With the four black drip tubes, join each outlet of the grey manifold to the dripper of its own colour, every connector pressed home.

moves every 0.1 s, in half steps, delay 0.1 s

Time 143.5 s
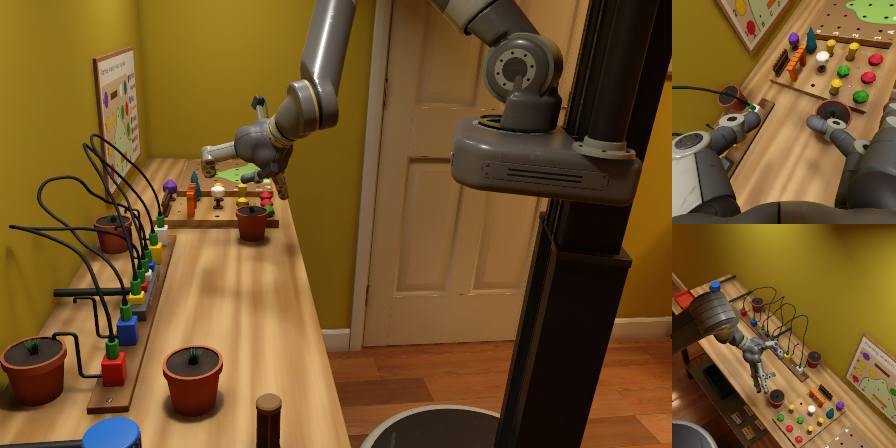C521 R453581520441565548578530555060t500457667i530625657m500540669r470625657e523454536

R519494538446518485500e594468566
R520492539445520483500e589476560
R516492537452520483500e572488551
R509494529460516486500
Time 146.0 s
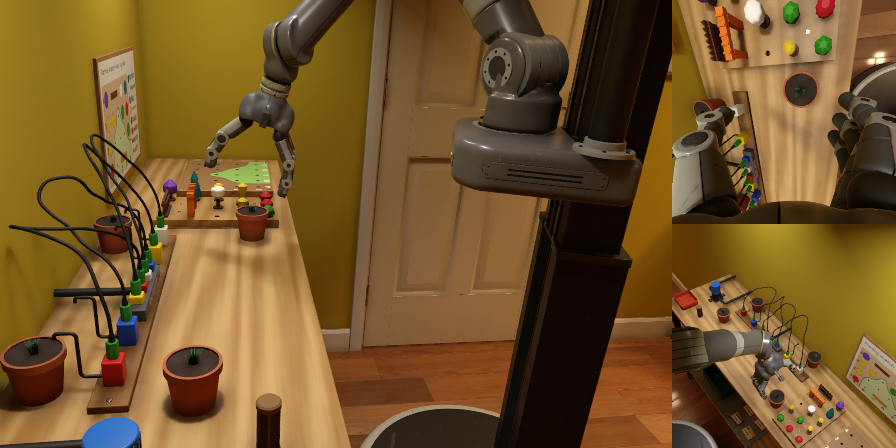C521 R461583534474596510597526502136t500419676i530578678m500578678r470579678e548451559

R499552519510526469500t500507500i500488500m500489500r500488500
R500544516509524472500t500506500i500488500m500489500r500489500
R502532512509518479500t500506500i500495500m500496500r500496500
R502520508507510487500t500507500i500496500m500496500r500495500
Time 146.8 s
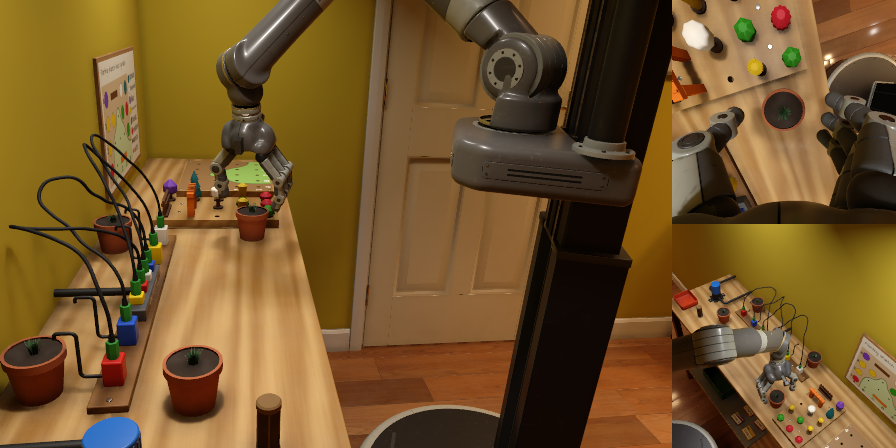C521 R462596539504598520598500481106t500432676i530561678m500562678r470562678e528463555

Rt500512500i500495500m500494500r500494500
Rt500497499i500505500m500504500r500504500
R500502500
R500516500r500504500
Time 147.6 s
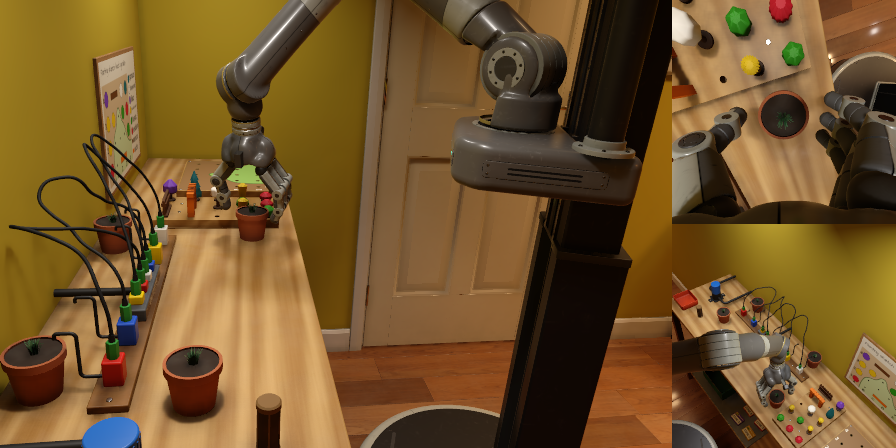C521 R462604539504598520598500481101t500436676i530561678m500561678r470561678e525468556

R500530500e488520502
R500514500
hold
R502500499
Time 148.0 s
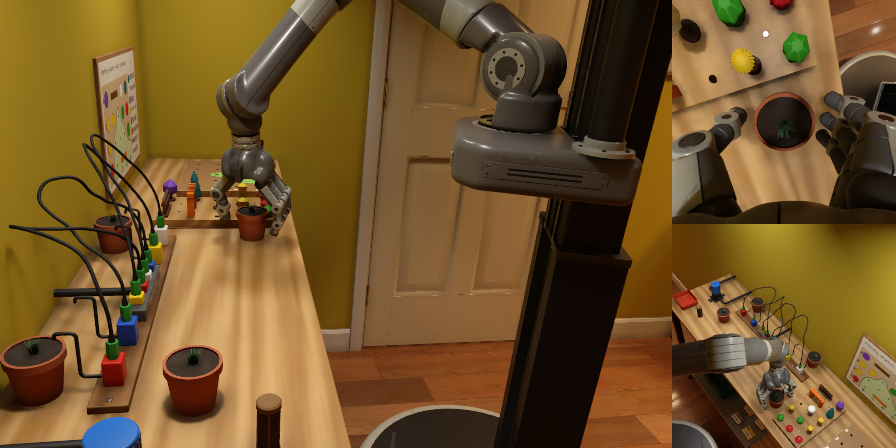C521 R462610539504598520598500481101t500436676i530561678m500561678r470561678e522473557

hold
Rt500507500i500496500m500497500r500496500
Rt500515500i500488500m500489500r500488500
Ri500488500m500489500
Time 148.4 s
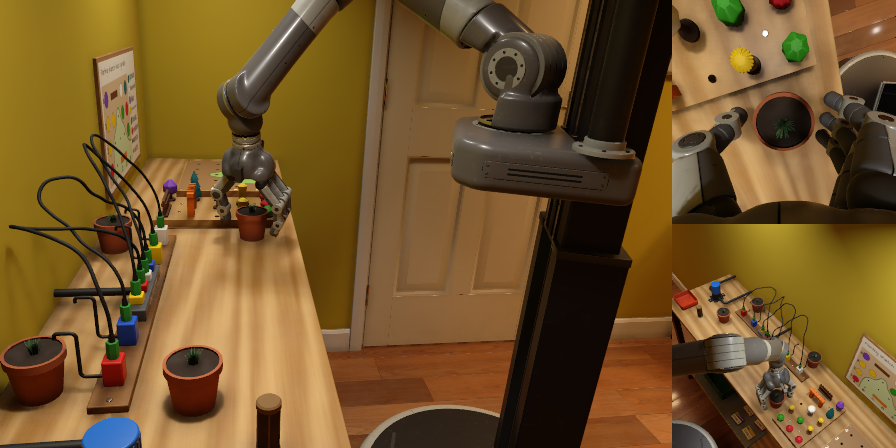C521 R462610539504598520598500481097t500439676i530559678m500560678r470559678e522472557

Rt500508500i500488500m500489500r500488500
Rt500504500i500488500m500488500r500488500
Rt500506500i500488500m500488500r500488500
Rt500511500i500495500m500490500r500495500
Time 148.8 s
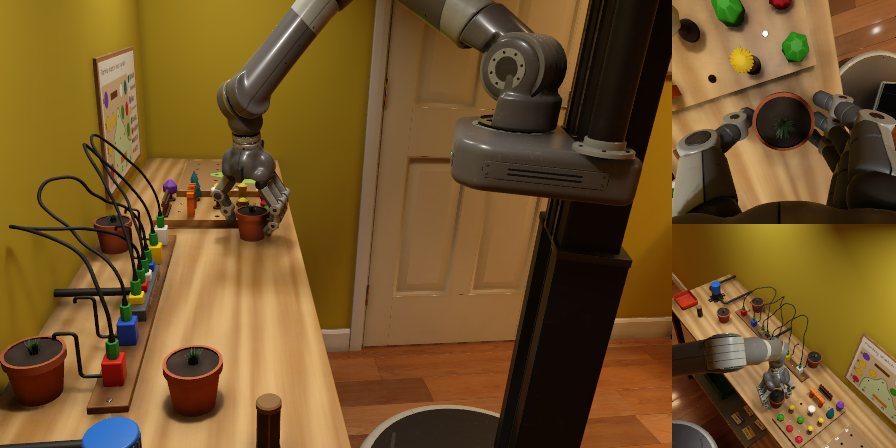C521 R462610539504598520598500481075t500449676i530546678m500547678r470546678e522472557

Rt500510500i500495500m500495500r500495500
Rt500500499i500499500m500499500r500499500
Rt500503499i500497499m500496499r500496499
Rt500508498i500495499m500493498r500495499
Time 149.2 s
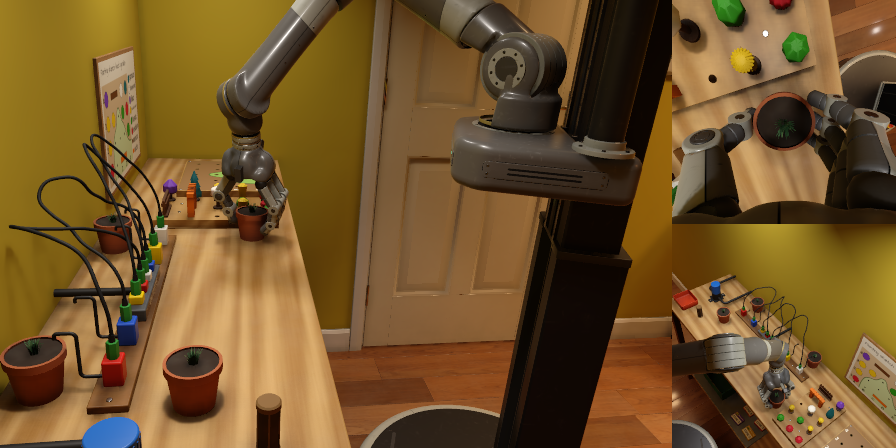C521 R462610539504598520598500481063t500455676i530539678m500541679r470539678e522472557

Rt500512498i500494499m500492498r500494499
Rt500513498i500493499m500490498r500493499
Rt500512498i500494499m500487498r500494499
Rt500512498i500494499m500485498r500495499
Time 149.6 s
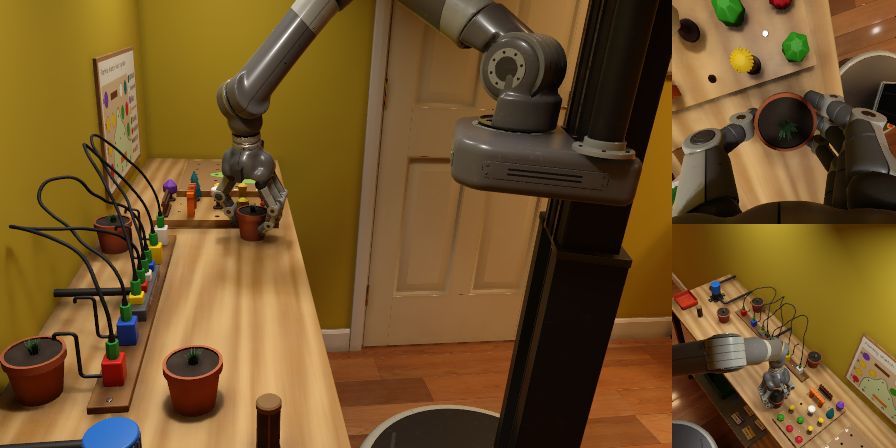C521 R462610539504598520598500481059t500459675i530533677m500542678r470532677e522472557

Rm500484498r500496500
Rr500498500
R500496500t500510498i500496500m500486498r500499500
R500482500t500509499i500497500m500489499r500501500
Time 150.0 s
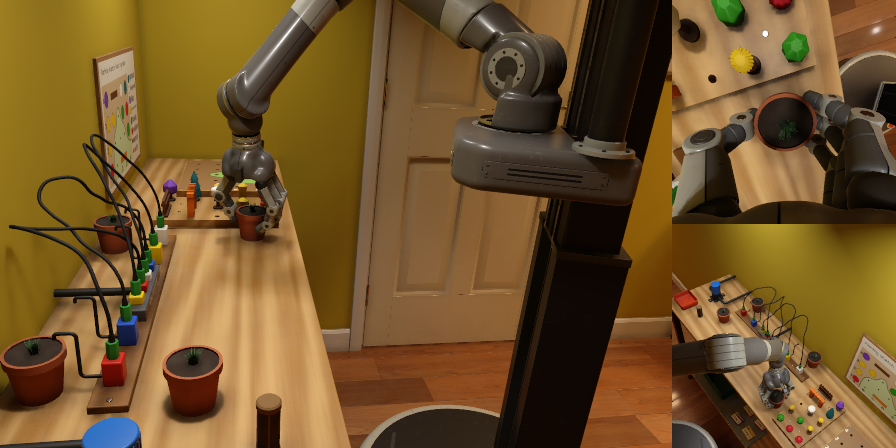C521 R462610539504598520598500481059t500459675i530532677m500541678r470529677e522472557

R497466499500496500500t500507499i500498500
R491452491499484498500t500506499m500490498r500501500
R481448483497468499500t500505500i500499500r500501501
R473466476495452498500e513502516
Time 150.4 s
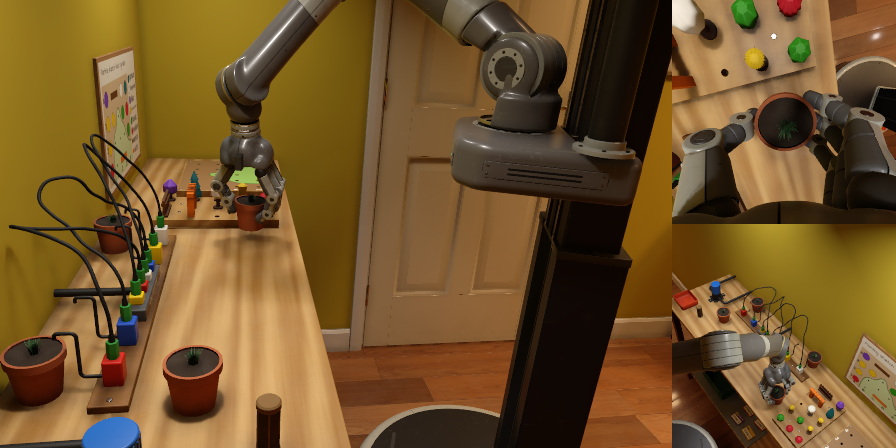C521 R461603538503598520599500486059t500459675i530532678m500542679r470530677e524469556

R467486470495440498500m500489498e502524524
R464498468495436498500t500506499m500489498
R463500463496436500500m500491499
R466500464497436502500r500501500
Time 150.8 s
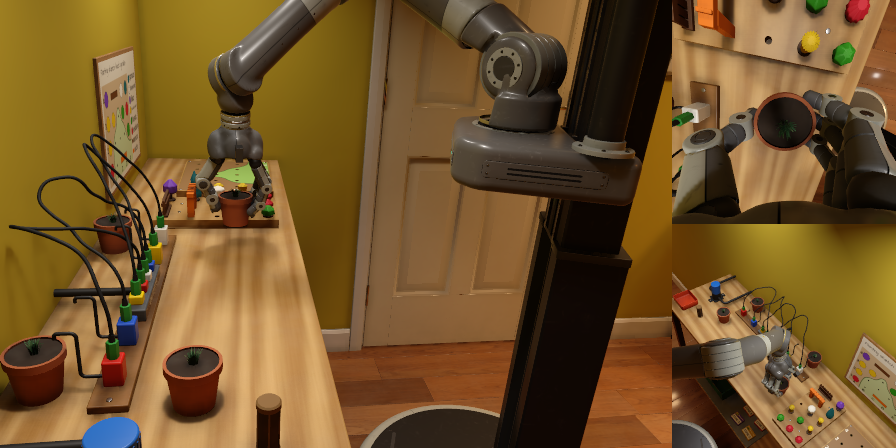C521 R454599532497599516596499529060t500458676i530532678m500541679r470531678e525472560

R465498467497436504500e496536521
R464498468497436504500t500504500e496538521
R465498467500436504500e493538516
R467498466501440506500
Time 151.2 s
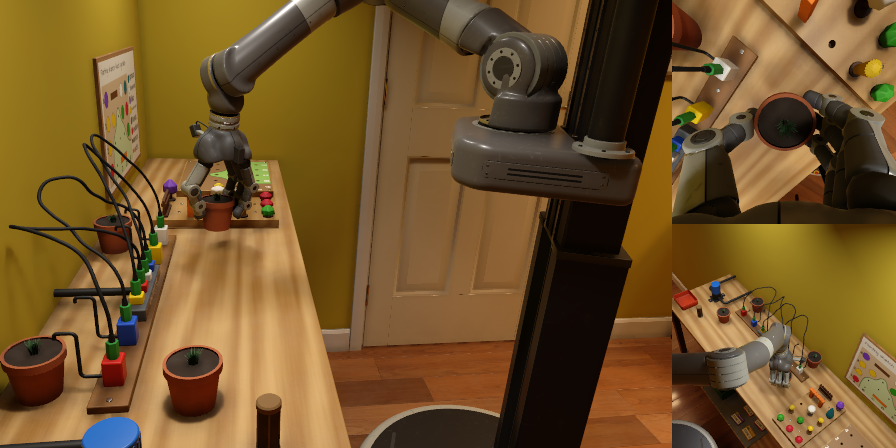C521 R446599524489599510570501571060t500458676i530533678m500541679r470531678e524479564

R469500469503444505500t500505499m500489498
R472510474503448505500t500506499
R476522477503456505500
R484534484502472503500m500490498e488544507
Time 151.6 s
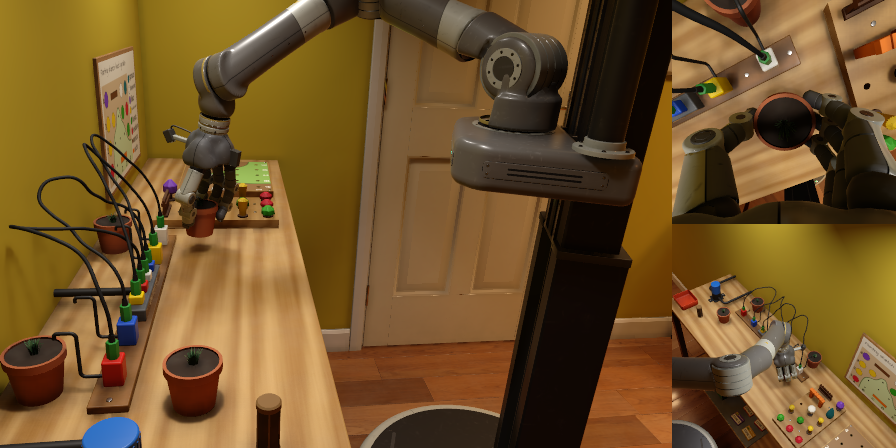C521 R438601517482598505529500596060t500457676i530532678m500541679r470531678e521487566

R492540491499486503500m500491498e490540506
R499536498499496503500e493528504
R500524500e496514500
R502512499
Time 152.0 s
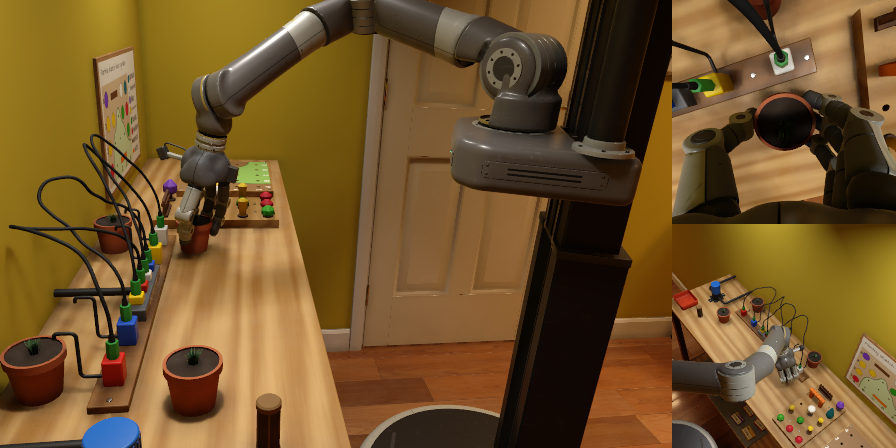C521 R436608515480598504519500598060t500457676i530532678m500541679r470531678e519495567

Rm500489498
hold
hold
R500500500t500503500m500495500
Rt500501500i500500501m500500501
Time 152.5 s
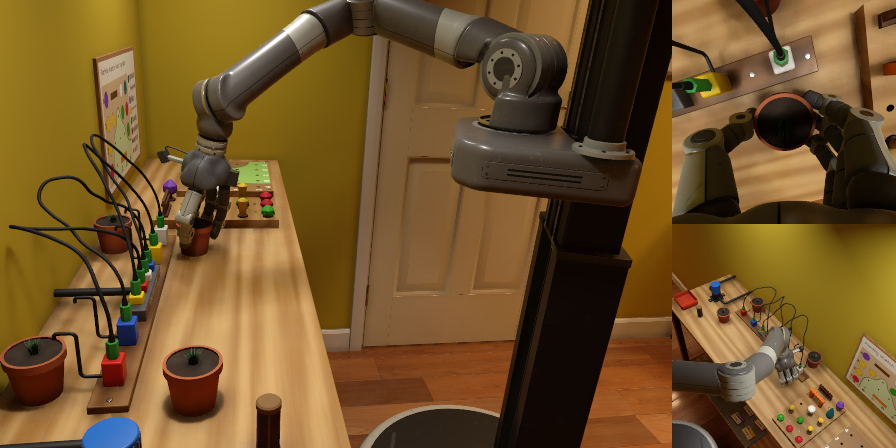C521 R436610515479598504519500598060t500457676i530532678m500541679r470531678e519496567

Rt500498500i500502500m500502500r500502500
Rt500497500i500503500m500502500r500503500
Rt500496500i500504499m500503499r500505500
Rt500492500i500512500m500507499r500512500
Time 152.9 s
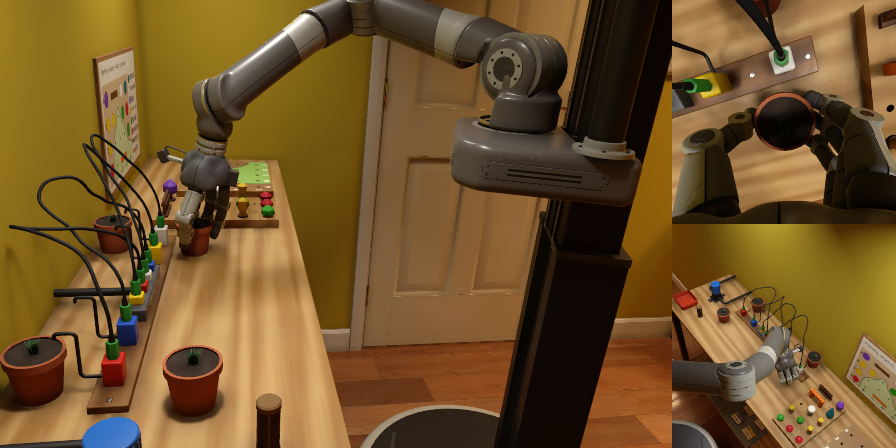C521 R436610515479598504519500598064t500455676i530534678m500543679r470533678e519496567

Rt500482499i500520500m500515499r500521500
Rt500479499i500524500m500518499r500524500
Rt500487500m500512500r500518500
Rt500495500
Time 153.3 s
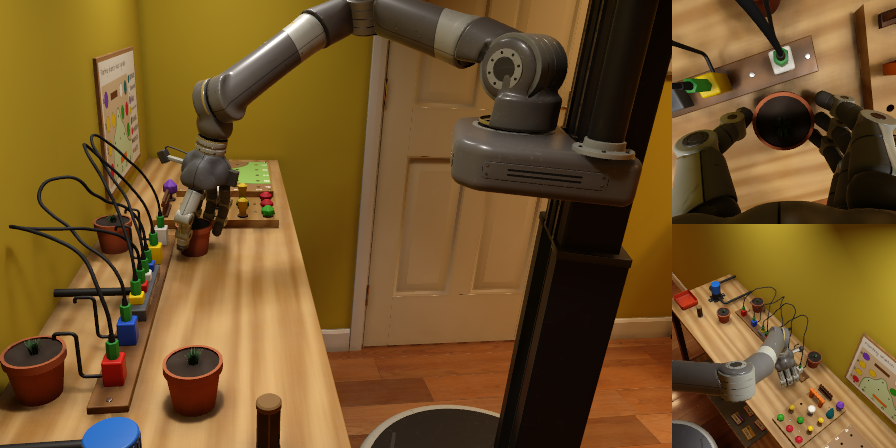C521 R436610515479598504519500598091t500441676i530552678m500556678r470552678e519496567

hold
hold
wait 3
R501496502
R501486502
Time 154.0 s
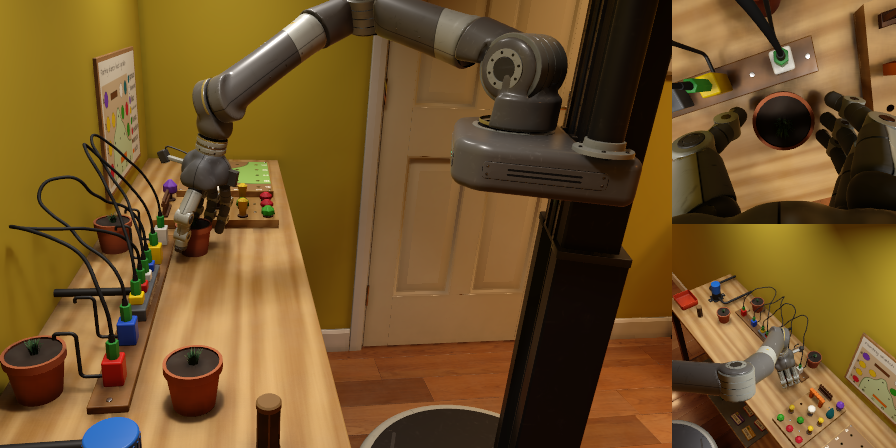C521 R436610515479598504519500598102t500436676i530561678m500561678r470561678e519496567

R500472500
R500454500
R500436500e517462502
R507418501e524452502
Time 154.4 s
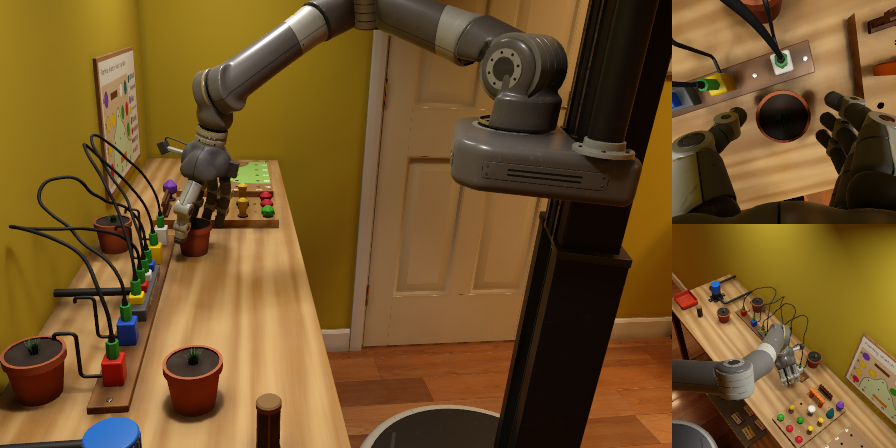C521 R436604515479598504519500598102t500436676i530561678m500561678r470561678e520491567

R518406504e534442504
R526406506e540440505
R530414504e541444504
R527432503
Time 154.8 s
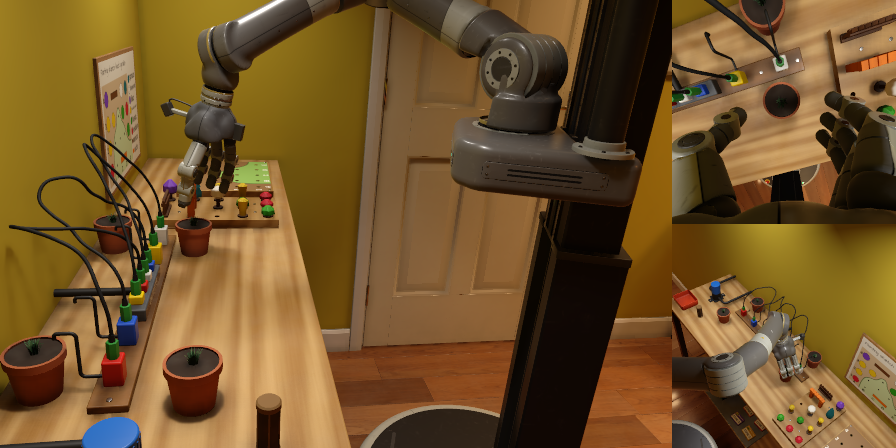C521 R439584516479598504519500598102t500436676i530561678m500561678r470561678e528479568

R520452503
R511470503
hold
hold
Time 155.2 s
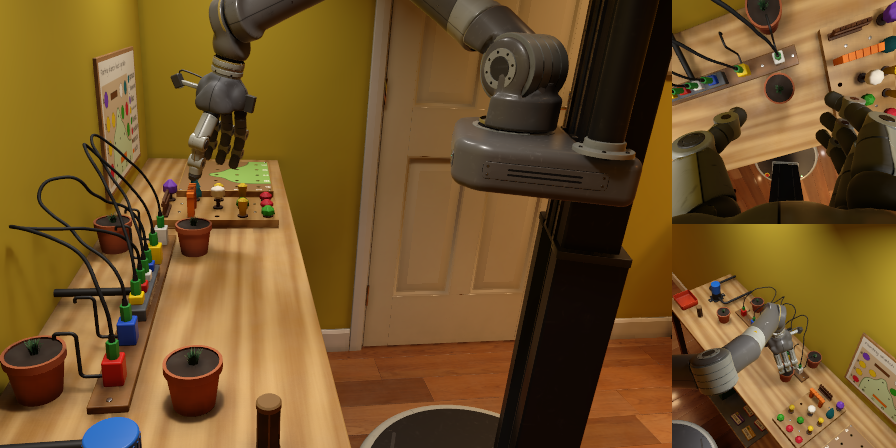C521 R444573517479598504519500598102t500436676i530561678m500561678r470561678e534471568

hold
hold
hold
hold
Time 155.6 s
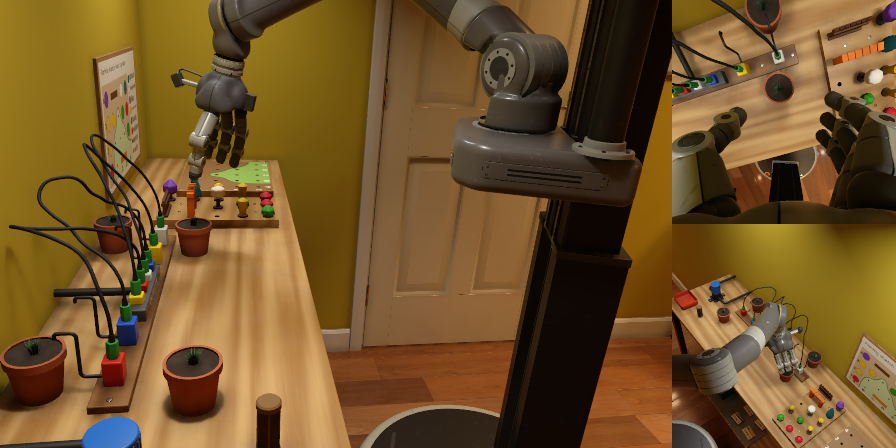C521 R444572517479598504519500598102t500436676i530561678m500561678r470561678e534471568

hold
hold
hold
hold
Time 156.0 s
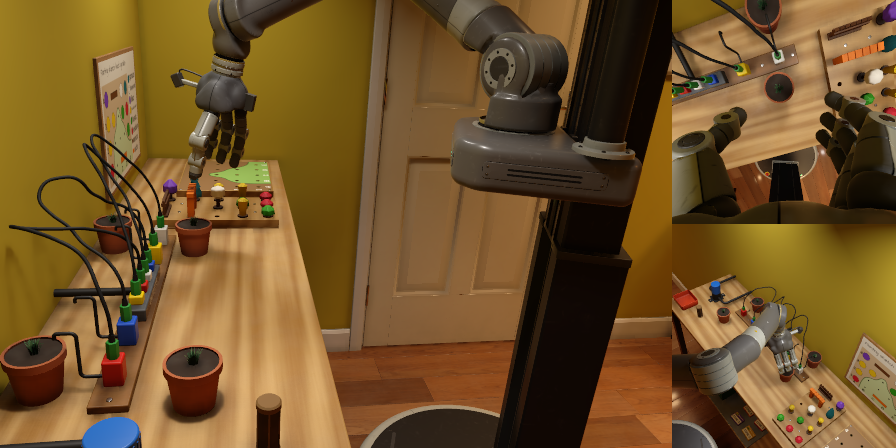C521 R444572517479598504519500598102t500436676i530561678m500561678r470561678e534471568

hold
hold
hold
hold
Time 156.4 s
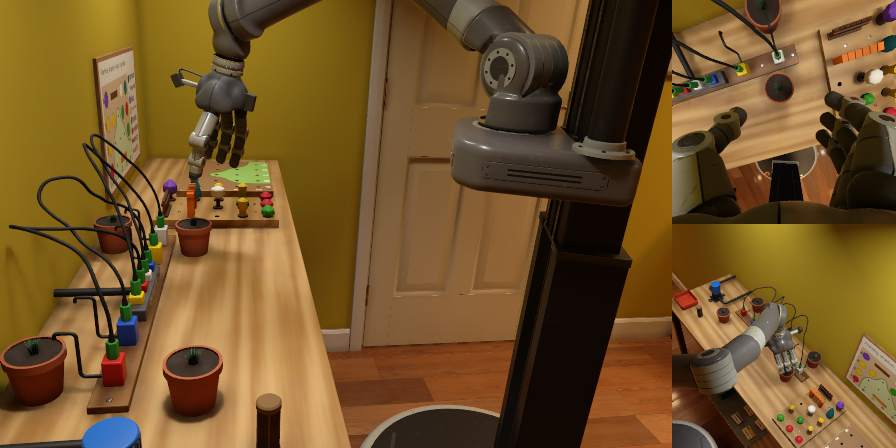C521 R444572517479598504519500598102t500436676i530561678m500561678r470561678e534471568

done
